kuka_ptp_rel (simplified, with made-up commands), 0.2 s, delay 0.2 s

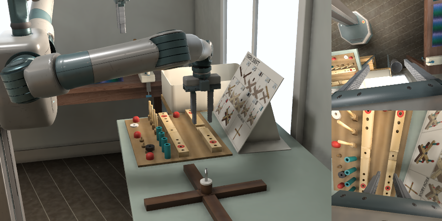R joints 102 17 -108 86 -77 77 -25, 650 -50 85, 0 -1 -100, 100 1 0, 47. L joints 2 118 13 103 121 -97 18, 425 542 345, 0 0 -100, 0 100 0, 128. Torso joints 623. Base. Camera 267 -1494 673, 16 93 -34, 98 -18 -4

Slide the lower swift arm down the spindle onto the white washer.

R: PTP_REL {A1 -1.13, A2 -1.51, A3 -0.49, A4 -1.76, A5 -0.36, A6 -0.80, A7 -0.18}
L: PTP_REL {A1 -0.04, A2 0.08, A3 0.05, A4 0.11, A5 0.05, A6 0.06, A7 0.12}
